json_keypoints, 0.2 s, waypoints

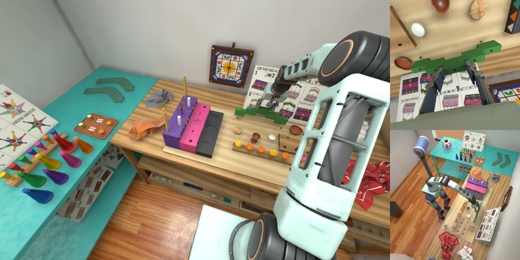R 708 -29 155, 34 1 -94, -1 100 0, 59. Base. Camera -8 157 751, 59 19 -79, 30 -95 0
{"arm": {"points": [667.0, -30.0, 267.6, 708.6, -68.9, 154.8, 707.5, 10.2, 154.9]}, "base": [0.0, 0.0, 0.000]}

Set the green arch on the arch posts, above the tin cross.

{"arm": {"points": [655.7, -4.1, 308.6, 700.3, -34.0, 195.8, 692.6, 35.2, 195.9]}, "base": [0.0, -0.1, 0.000]}
